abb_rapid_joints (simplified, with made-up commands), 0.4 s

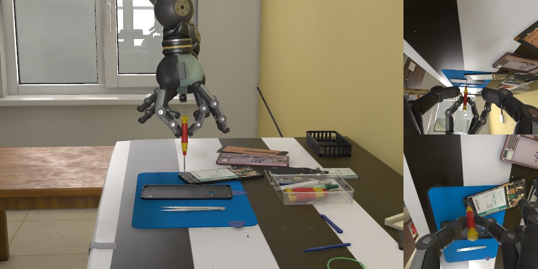R joints 96 -18 -120 100 -64 -1 -157, 340 97 800, 8 -9 -99, 99 8 8, 5, tips 0 -12 144, 23 78 145, 0 11 146, -23 78 145. L joints 75 81 -118 112 -30 24 -64, 348 270 788, 0 -71 -71, 100 0 0, 29, tips 0 24 129, 23 -102 129, 0 -23 131, -23 -103 129. Torso joints 727. Base. Camera 321 -1054 1051, 4 97 -22, 100 -4 0
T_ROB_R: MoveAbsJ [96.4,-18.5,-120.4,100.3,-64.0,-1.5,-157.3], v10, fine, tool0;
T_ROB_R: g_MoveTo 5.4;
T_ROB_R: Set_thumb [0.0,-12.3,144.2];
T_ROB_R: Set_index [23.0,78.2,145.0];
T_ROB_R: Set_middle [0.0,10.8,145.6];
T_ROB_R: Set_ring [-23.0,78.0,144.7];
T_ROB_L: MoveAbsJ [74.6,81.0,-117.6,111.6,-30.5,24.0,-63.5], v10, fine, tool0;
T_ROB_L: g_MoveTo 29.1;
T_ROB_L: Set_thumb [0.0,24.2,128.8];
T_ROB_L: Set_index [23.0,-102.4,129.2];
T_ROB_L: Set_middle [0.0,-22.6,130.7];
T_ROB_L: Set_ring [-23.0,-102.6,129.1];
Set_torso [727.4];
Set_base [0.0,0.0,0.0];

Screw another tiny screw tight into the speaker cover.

T_ROB_R: MoveAbsJ [92.9,-17.5,-118.1,96.9,-68.2,-0.5,-136.9], v40, fine, tool0;
T_ROB_R: g_MoveTo 0.0;
T_ROB_R: Set_thumb [0.0,7.3,134.4];
T_ROB_R: Set_index [23.0,77.9,145.1];
T_ROB_R: Set_middle [0.0,-17.5,129.6];
T_ROB_R: Set_ring [-23.0,78.3,144.6];
T_ROB_L: MoveAbsJ [74.6,80.9,-117.6,111.5,-30.5,24.1,-63.5], v10, fine, tool0;
T_ROB_L: Set_thumb [0.0,24.1,128.8];
T_ROB_L: Set_index [23.0,-101.6,130.0];
T_ROB_L: Set_middle [0.0,-22.7,130.7];
T_ROB_L: Set_ring [-23.0,-102.6,129.2];
